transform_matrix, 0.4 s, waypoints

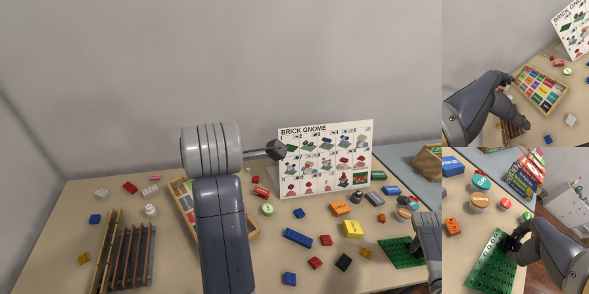R 333 -723 31, 0 -1 -100, -4 -100 1, 27, tips 15 25 124, 24 66 125, 6 67 125, -10 42 56, -22 41 51. L 425 -48 382, 0 0 -100, -100 0 0, 96, tips 15 12 123, 21 -106 124, 4 -106 125, -13 -107 122, -28 -104 102. Base. Camera 116 -15 761, 75 -12 -65, -15 -99 0
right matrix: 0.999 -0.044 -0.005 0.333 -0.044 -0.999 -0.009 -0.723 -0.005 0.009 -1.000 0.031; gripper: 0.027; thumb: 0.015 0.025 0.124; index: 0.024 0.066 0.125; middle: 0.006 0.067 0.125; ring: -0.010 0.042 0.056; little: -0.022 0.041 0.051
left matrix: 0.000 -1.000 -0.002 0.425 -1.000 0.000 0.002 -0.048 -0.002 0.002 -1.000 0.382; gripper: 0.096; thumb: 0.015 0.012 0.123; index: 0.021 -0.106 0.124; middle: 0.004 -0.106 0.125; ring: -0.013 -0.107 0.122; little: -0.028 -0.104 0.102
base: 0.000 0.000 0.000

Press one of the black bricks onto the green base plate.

right matrix: 0.999 -0.048 -0.008 0.331 -0.048 -0.999 -0.005 -0.720 -0.008 0.005 -1.000 0.020; gripper: 0.010; thumb: 0.020 0.063 0.108; index: 0.021 0.046 0.118; middle: 0.005 0.049 0.117; little: -0.022 0.041 0.052
left matrix: 0.000 -1.000 -0.002 0.425 -1.000 0.000 0.002 -0.048 -0.002 0.002 -1.000 0.381
